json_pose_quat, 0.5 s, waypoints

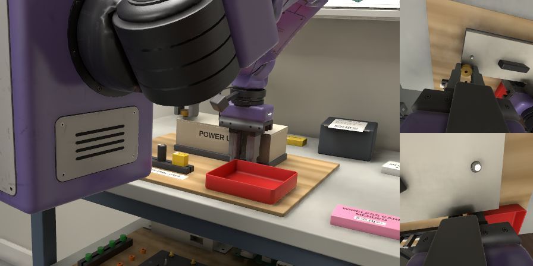R 505 -62 21, 0 0 -100, 11 -99 0, 25. L 534 111 101, 0 0 -100, 11 -99 -1, 27. Base. Camera -258 -519 288, 78 58 -23, 61 -79 5
{"right": {"position": [0.505, -0.062, 0.021], "rotation": [0.001, 0.998, 0.055, -0.002], "gripper": 0.025}, "left": {"position": [0.534, 0.111, 0.101], "rotation": [0.003, -0.998, -0.055, 0.002], "gripper": 0.027}, "base": [0.000, 0.000, 0.000]}

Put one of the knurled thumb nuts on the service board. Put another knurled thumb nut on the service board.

{"right": {"position": [0.504, -0.062, 0.022], "gripper": 0.022}, "left": {"position": [0.487, 0.115, 0.093], "gripper": 0.022}}
